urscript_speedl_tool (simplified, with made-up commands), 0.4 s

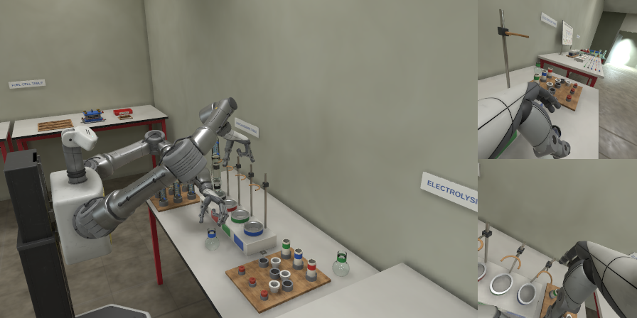R -12 527 1395, 0 100 0, 95 0 31, 73, tips 9 -10 133, 17 111 135, 7 47 81, -11 43 72. L -140 790 1376, -23 70 -67, -94 1 33, 67, tips 12 -9 134, 26 -92 136, 7 -93 135, -11 -43 72. Base. Camera 924, -1 35 94, 100 2 0

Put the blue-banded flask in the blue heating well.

right: speedl(in_tool([0.001, 0.000, 0.000, 0.00, 0.00, 0.00]), a=5)
right: rq_move(76)
right: set_thumb([0.000, 0.000, 0.000])
right: set_index([0.000, 0.000, 0.000])
right: set_middle([0.000, 0.000, 0.000])
right: set_ring([0.000, 0.000, 0.000])
left: speedl(in_tool([-0.029, -0.004, 0.015, 0.00, 0.00, 0.00]), a=5)
left: rq_move(89)
left: set_thumb([0.000, 0.000, 0.000])
left: set_index([0.000, 0.000, 0.000])
left: set_middle([0.000, 0.000, 0.000])
left: set_ring([0.000, 0.000, 0.000])
set_base([0.000, 0.000, 0.000])
